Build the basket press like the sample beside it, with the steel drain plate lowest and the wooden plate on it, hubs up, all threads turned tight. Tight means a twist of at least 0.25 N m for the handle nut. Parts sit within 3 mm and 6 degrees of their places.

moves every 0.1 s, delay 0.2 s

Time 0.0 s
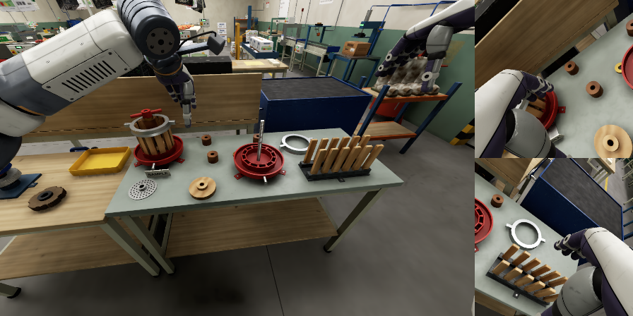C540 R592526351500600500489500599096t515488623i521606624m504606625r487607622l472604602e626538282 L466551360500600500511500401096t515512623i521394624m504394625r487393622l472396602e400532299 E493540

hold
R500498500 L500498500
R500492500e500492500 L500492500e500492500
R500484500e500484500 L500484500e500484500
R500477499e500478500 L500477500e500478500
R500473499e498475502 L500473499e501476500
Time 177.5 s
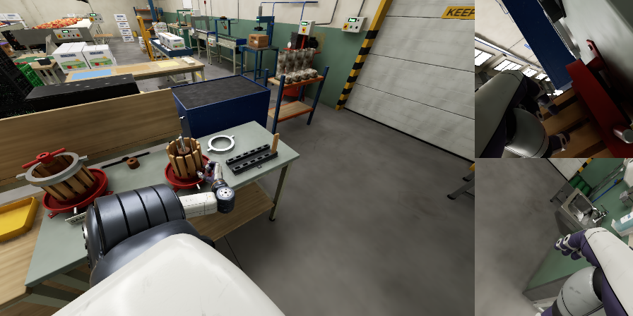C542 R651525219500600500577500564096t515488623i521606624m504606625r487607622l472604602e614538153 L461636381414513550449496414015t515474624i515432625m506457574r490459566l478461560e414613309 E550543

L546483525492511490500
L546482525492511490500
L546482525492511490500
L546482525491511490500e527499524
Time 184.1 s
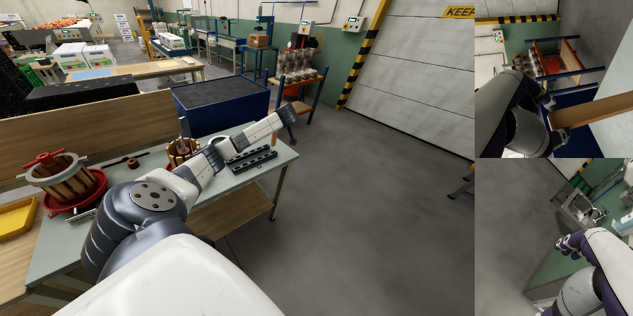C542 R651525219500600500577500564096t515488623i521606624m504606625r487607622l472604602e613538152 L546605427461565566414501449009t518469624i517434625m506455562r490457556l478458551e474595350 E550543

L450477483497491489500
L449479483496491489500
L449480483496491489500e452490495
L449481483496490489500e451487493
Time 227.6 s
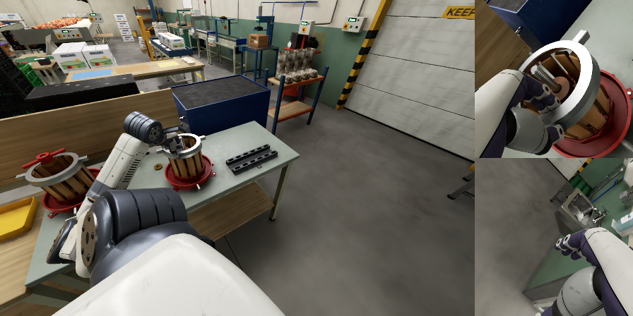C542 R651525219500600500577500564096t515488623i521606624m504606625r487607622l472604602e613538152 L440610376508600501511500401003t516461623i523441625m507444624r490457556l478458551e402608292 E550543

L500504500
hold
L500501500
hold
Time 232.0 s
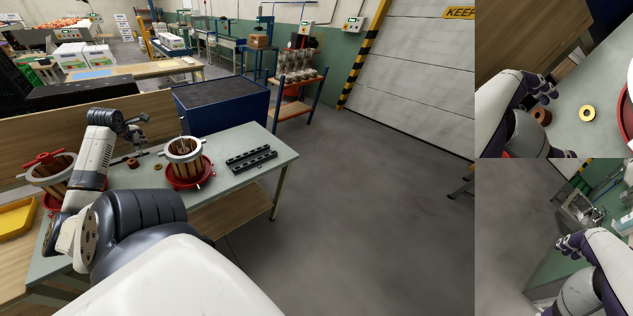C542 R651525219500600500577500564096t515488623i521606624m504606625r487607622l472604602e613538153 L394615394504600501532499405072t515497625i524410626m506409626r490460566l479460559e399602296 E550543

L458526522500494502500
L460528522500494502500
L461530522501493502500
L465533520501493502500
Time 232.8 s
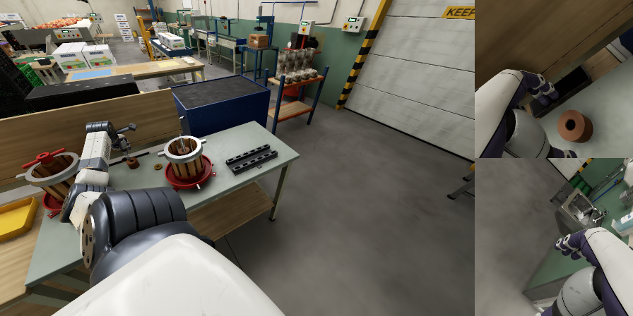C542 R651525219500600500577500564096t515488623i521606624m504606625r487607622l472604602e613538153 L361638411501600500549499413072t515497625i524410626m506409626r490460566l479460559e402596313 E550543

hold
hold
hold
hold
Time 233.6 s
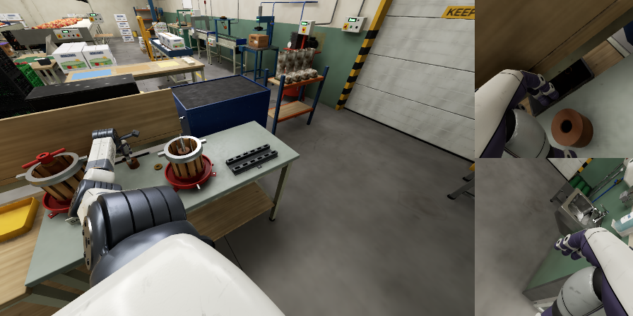C542 R651525219500600500577500564096t515488623i521606624m504606625r487607622l472604602e613538153 L359646412500600500551500414068t515495625i524412626m506412626r490460566l479461560e404597315 E550543

L500516500t500497500m500505500
L500512500t500497500i500505500m500505500
Lt500497500i500505500m501505500
Lt500497500i500505500m501505500
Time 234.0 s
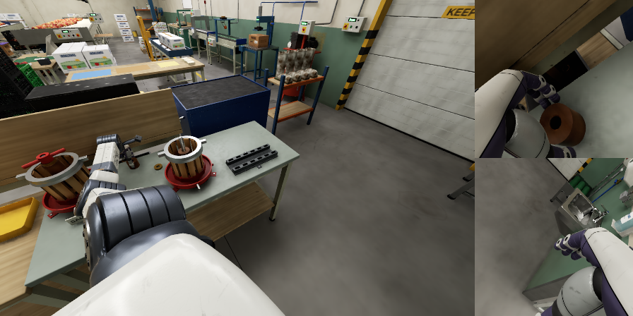C542 R651525219500600500577500564096t515488623i521606624m504606625r487607622l472604602e613538153 L359653412500600500551500414059t515492625i524417626m506418626r490460566l479461560e406598317 E550543

Lt500496500i500505500m500506500
Li500505500m500506500
Lt500496500i500505500m500506500
Lt500500499i500506500m500501500
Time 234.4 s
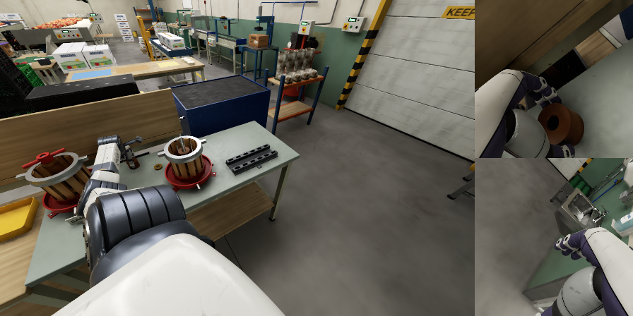C542 R651525219500600500577500564096t515488623i521606624m504606625r487607622l472604602e613538153 L359654412500600500551500414049t515488625i524423626m506424626r490460566l479461560e406598317 E550543

Li500506500
L500498500t500495500i499502500m500504499
L500487500t501485499i499504499m500508498r500499498l500500498
L501474500t502477497i499507498m500510497r500500497
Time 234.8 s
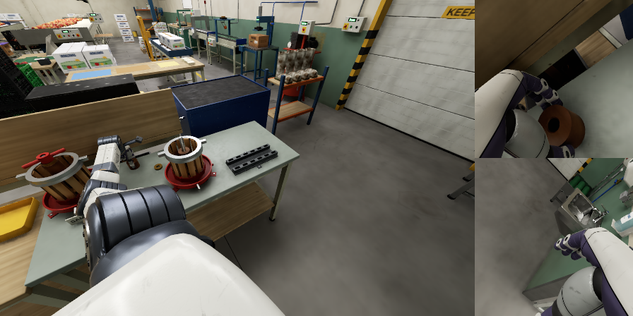C542 R651525219500600500577500564096t515488623i521606624m504606625r487607622l472604602e613538153 L359654412500600500551500414047t515490624i524428626m506426626r490460566l479461560e406598317 E550543

L509463498t502478497i499509498m499510497l501500497
L518458495t501477496i499511497m499512496r500500497
L529458493500504500500r500500497l501499497e490500482
L537460493500507500500r500500497
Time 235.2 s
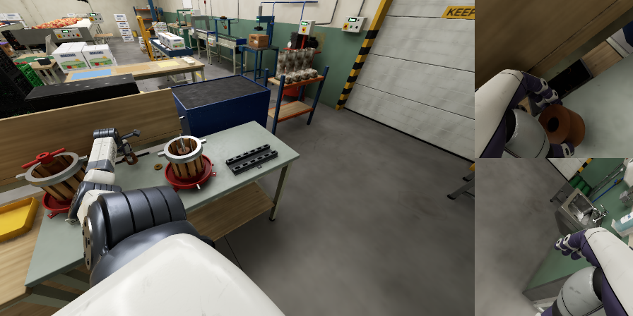C542 R651525219500600500577500564096t515488623i521606624m504606625r487607622l472604602e613538152 L361643412500600501551501414044t516486624i524428626m506427626r490460563l479461557e404597314 E550543

L542464492499511500500i499510498r500500497l500500498
L544465493499513499500r500500497l500500498
L544466494499514499500
L544464494500515499500r500499498l500499498
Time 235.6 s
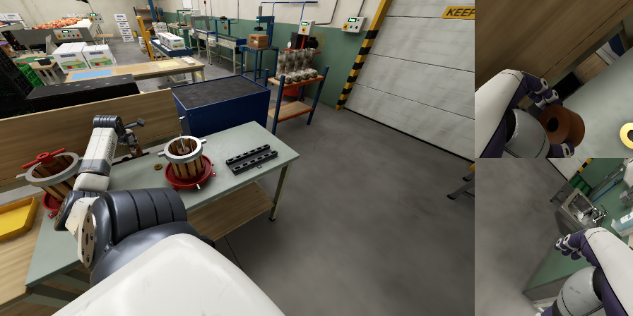C542 R651525219500600500577500564096t515488623i521606624m504606625r487607622l472604602e613538153 L379625408500600501538501408043t515486624i524428625m506428625r491460559l479461554e400598307 E550543

L544464493500515500500
L544465493500515500500
L545466492499515499500t500478496r499499499l500499499e496491505
L546467491499515499500
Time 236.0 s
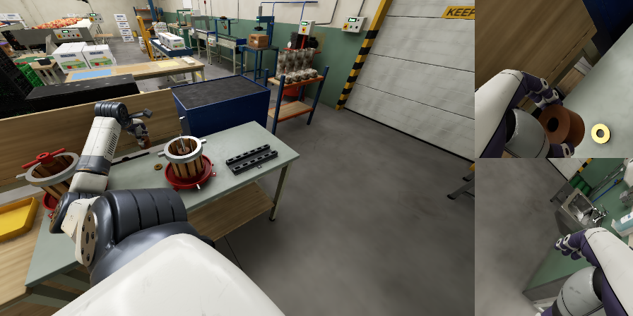C542 R651525219500600500577500564096t515488623i521606624m504606625r487607622l472604602e613538153 L397610405499600501519501402043t515486624i524428625m506428625r491459558l479460552e399597306 E550543

L548469491500515499500
L548471490500515499500r500499499l500499499
L549473490500515500500
L549475489499515500500
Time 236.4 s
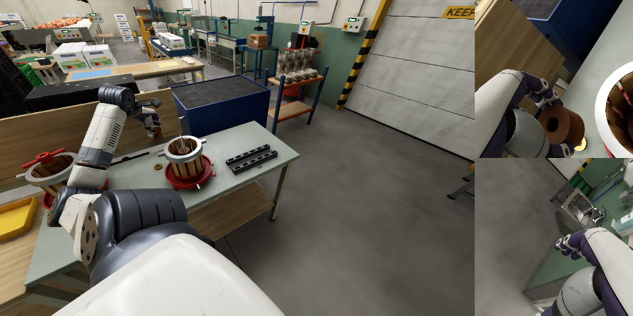C542 R651525219500600500577500564096t515488623i521606624m504606625r487607622l472604602e613538153 L414599402500600501500501400043t515486624i524429625m506428625r490458557l479459552e398594308 E550543

L547481489499513499500
L541489491500511499500e501493509
L528500494500508499500
L514508497500505500500
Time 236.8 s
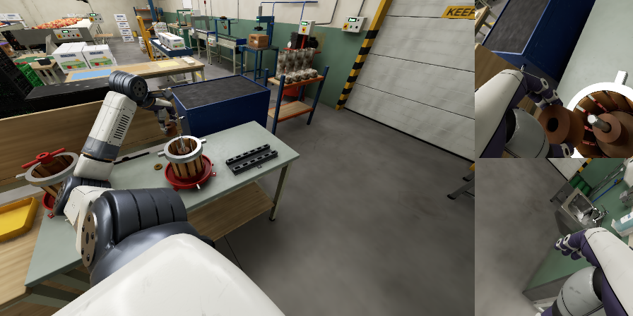C542 R651525219500600500577500564096t515488623i521606624m504606625r487607622l472604602e613538153 L433590397500600500481500402043t515486624i524429625m506428625r490458556l478458551e399591314 E550543

L505508499
hold
hold
hold
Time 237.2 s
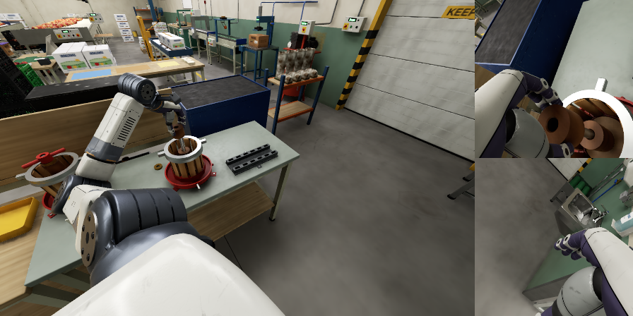C542 R651525219500600500577500564096t515488623i521606624m504606625r487607622l472604602e613538153 L439592396500600500475500403043t515486624i524429625m506428625r490458556l478458551e399591314 E550543

L501505501
L502511502
L502514502500500501500
L501516501
L500523500
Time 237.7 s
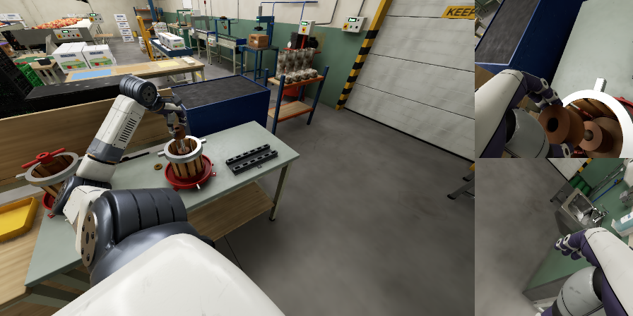C542 R651525219500600500577500564096t515488623i521606624m504606625r487607622l472604602e613538153 L440594396500600501475501403043t515486624i524429625m506428625r490458556l478458551e399592313 E550543

L500529500
L500529500
L500525500
L500520500
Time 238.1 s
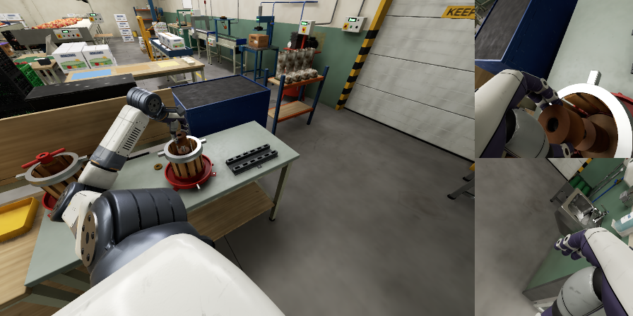C542 R651525219500600500577500564096t515488623i521606624m504606625r487607622l472604602e613538153 L440603396499600500475500403043t515486624i524429625m506428625r490458556l478458551e400595310 E550543

L500515500
L500507500
hold
hold
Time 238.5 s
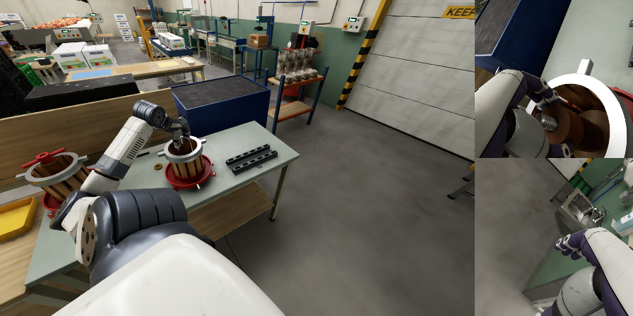C542 R651525219500600500577500564096t515488623i521606624m504606625r487607622l472604602e613538153 L440612396499600501475500403043t515486624i524429625m506428625r490458556l478458551e400598306 E550543

Lt500489499i499505499m500506498
L500499500t500501500i500501500m500501500
Lt500502500i500498500m500498500
L500496500t500503500i500495500m500496500
L500487500t500508500i500486500m500486500r500501502l500501501e498493504
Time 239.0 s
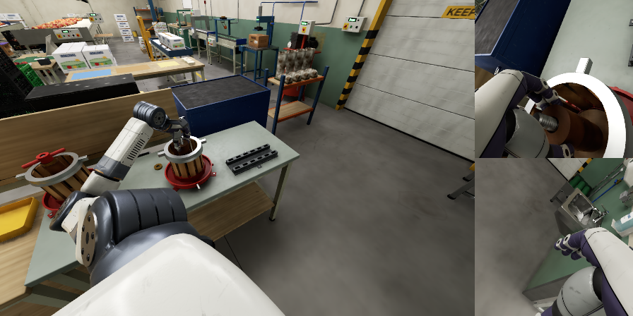C542 R651525219500600500577500564096t515488623i521606624m504606625r487607622l472604602e613538153 L440612396499600501475500403046t515488624i524428625m506427625r490458556l478458551e400599306 E550543

L499478500t500513500i500482500m500482500r500503503l501503503e497490507
L494477502500501500500t500508500i500486500m500486500r500501506l500501504
L486482506500502500500t500502500i499494500m500494500r500501504l500501503
L472490513500503500500t500498500r500500503l500499504
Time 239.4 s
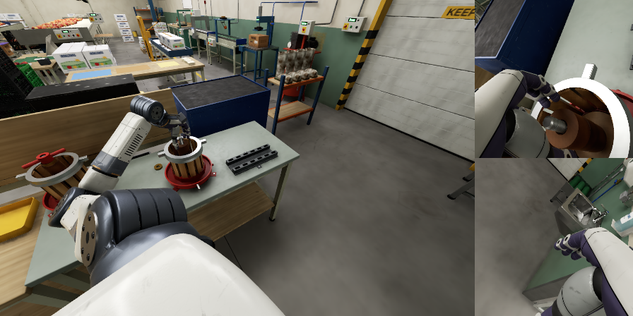C542 R651525219500600500577500564096t515488623i521606624m504606625r487607622l472604602e613538153 L439606396499600501475501403071t515498625i524412626m506412626r490460558l479460553e399596308 E550543

L461499518500504500500r500500502l501501504
L455511521500505499500r500500502l501501504
L455522520500506499500r500500502
L457531517500506500500r500500502
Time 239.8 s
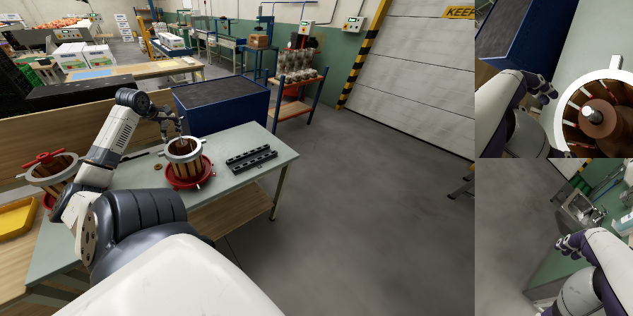C542 R651525219500600500577500564096t515488623i521606624m504606625r487607622l472604602e613538153 L427603402499600501470500405073t515498625i524409626m506409626r490460563l479460558e399594310 E550543

L460536514500505501500r500500502
L464540511500505501500
L468540508500505500500
L480526504501503500500
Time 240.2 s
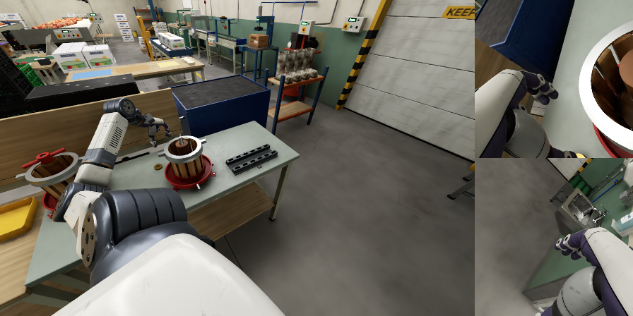C542 R651525219500600500577500564096t515488623i521606624m504606625r487607622l472604602e613538153 L410617409500600500462500407073t515498625i524409626m506409626r490460565l479461559e400595311 E550543

L492510501
hold
hold
hold
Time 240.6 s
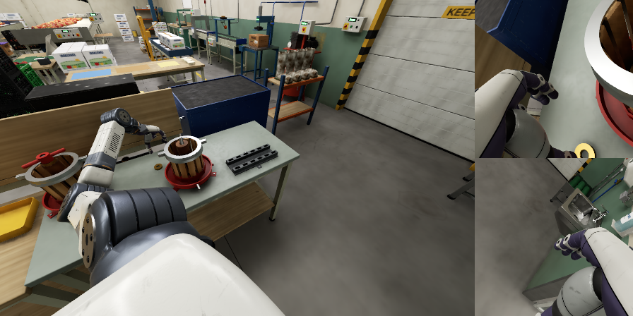C542 R651525219500600500577500564096t515488623i521606624m504606625r487607622l472604602e613538152 L403626411500600500459501409073t515498625i523409626m506409626r490460566l479461559e401596311 E550543

hold
L488520500500503500500t500496500i500504500m501505500e500500500
L478539500500505500500
L475550497499505500500t500496500i500504500
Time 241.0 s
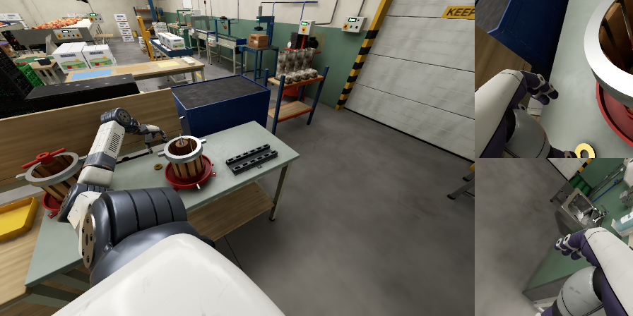C542 R651525219500600500577500564096t515488623i521606624m504606625r487607622l472604602e613538153 L402626411500600501458501409073t515498625i523410626m506409626r490460566l479461559e401596311 E550543

L480549496500505500500i500501500
L488542496500504500500t500492500i500504500m500504499r500500499l500500499
L495532498t500498500i500501500m500502499r499500500l500499500
L499517499t500491500i500505500m499505499r500499498l500500499
